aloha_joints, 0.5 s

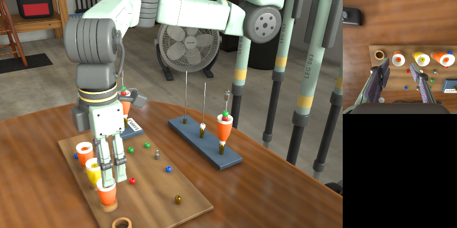R joints 22 100 -91 75 -80 92 -121, 810 164 865, -1 0 -100, -10 -99 0, 52. Torso joints 610. Base. Camera 1004 630 1258, -52 -70 -49, -80 59 1
[0.389, 1.749, -1.582, 1.312, -1.391, 1.611, -2.115, 0.43, 0.610, 0.000, 0.000, 0.000]

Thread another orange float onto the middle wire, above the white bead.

[0.375, 1.735, -1.595, 1.289, -1.411, 1.590, -2.125, 0.43, 0.610, 0.000, 0.000, 0.000]
